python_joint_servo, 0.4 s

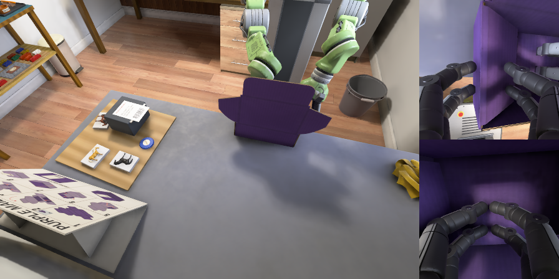R joints -15 12 45 43 43 -124 -31, 568 -62 15, 1 0 -100, 0 100 0, 1, tips 18 -9 144, 18 8 144, -18 10 144, -18 -10 144. L joints -10 -31 85 49 39 -98 134, 535 77 60, 34 -22 -92, 3 -97 24, 35, tips 18 27 145, 18 -25 145, -18 -27 145, -18 32 146. Torso joints 664. Base. Camera 1114 -32 645, -55 -22 -81, -31 95 -4
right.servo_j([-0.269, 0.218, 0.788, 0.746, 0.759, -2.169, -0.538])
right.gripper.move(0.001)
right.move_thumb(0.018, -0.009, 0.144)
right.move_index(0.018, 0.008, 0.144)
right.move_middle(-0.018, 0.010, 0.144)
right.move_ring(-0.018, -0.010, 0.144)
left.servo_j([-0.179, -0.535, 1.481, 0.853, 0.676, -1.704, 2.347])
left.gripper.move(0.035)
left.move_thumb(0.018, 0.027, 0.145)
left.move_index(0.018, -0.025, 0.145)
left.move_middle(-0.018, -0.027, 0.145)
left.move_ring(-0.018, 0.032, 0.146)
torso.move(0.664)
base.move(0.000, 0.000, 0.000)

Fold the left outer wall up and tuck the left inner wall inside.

right.servo_j([-0.269, 0.216, 0.773, 0.746, 0.750, -2.154, -0.547])
right.gripper.move(0.012)
right.move_thumb(0.018, -0.014, 0.145)
right.move_index(0.018, 0.014, 0.146)
right.move_middle(-0.018, 0.014, 0.146)
right.move_ring(-0.018, -0.014, 0.146)
left.servo_j([-0.265, -0.525, 1.430, 0.864, 0.462, -1.650, 2.370])
left.gripper.move(0.031)
left.move_thumb(0.018, 0.024, 0.145)
left.move_index(0.018, -0.022, 0.144)
left.move_middle(-0.018, -0.021, 0.144)
left.move_ring(-0.018, 0.027, 0.145)
